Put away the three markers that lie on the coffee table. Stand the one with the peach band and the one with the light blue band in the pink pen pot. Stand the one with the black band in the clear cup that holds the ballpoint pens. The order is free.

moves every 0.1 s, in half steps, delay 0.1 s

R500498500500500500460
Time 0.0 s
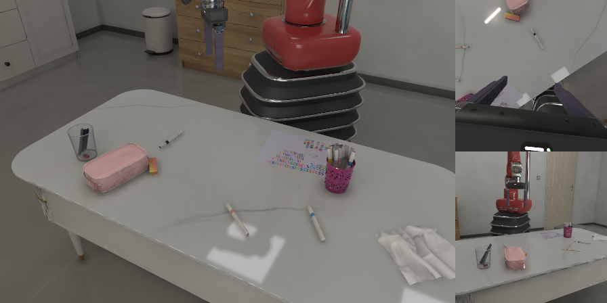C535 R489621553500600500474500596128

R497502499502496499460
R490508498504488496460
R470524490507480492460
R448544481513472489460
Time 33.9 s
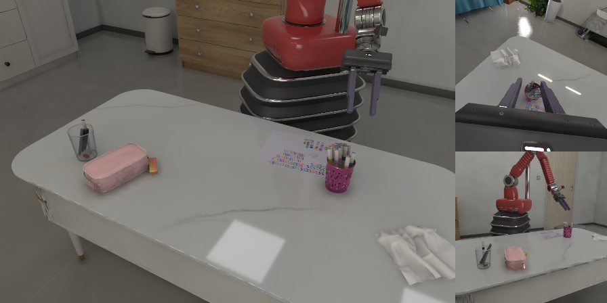C535 R592632485484571431402494516050

hold
hold
hold
hold
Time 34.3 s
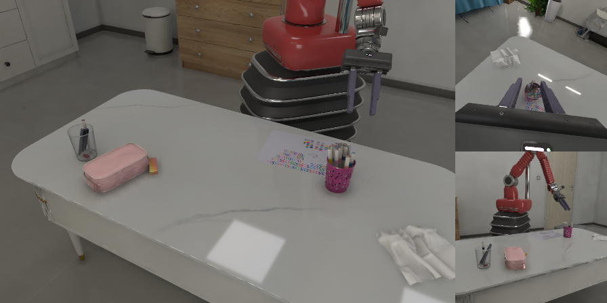C535 R592632485484571431402494516050

hold
hold
hold
hold
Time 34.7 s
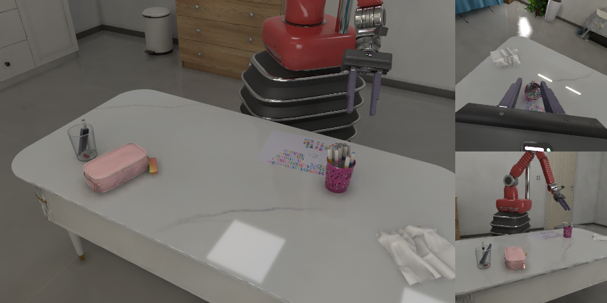C535 R592632485484571431402494516050

done
